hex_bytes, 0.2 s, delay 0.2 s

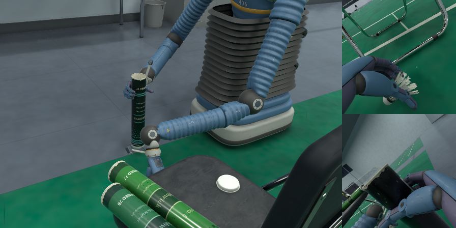R -89 719 1427, 38 0 -92, -92 0 -38, 72, tips 15 -4 143, 23 83 142, 6 84 142, -11 86 138. L -29 978 1035, -23 96 -16, -64 -3 77, 56, tips 17 -10 144, 25 -83 143, 7 -77 144, -11 -103 137. Camera 1080, 3 50 86, 100 -7 0

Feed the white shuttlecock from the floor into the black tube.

9817EF7F48018008008198008008008008008008008008008008008007FE9C76076D492A8DEA5A800800800800800800800800800800800800
